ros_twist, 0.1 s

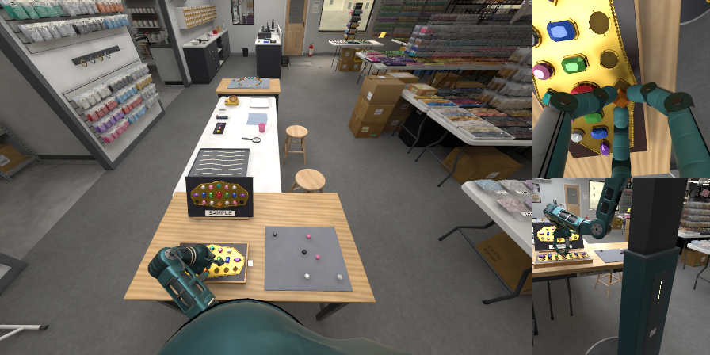R 417 124 67, 0 0 -100, -51 86 0, 15, tips 0 -14 152, 14 8 152, -15 9 152. Base. Head -19 45. Camera 107 -28 833, 67 -23 -71, -33 -94 0

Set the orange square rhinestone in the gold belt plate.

twist: {linear: {x: 0.013, y: 0.005, z: -0.070}, angular: {x: 0.08, y: -0.03, z: 0.08}}
gripper: {position: 0.001}
thumb: {thumb_x: 0.000, thumb_y: 0.000, thumb_z: 0.000}
index: {index_x: 0.000, index_y: 0.000, index_z: 0.000}
middle: {middle_x: 0.000, middle_y: 0.000, middle_z: 0.000}
cmd_vel: {linear: {x: 0.000, y: 0.000}, angular: {z: 0.00}}
head: {pan: 0.00, tilt: 0.00}
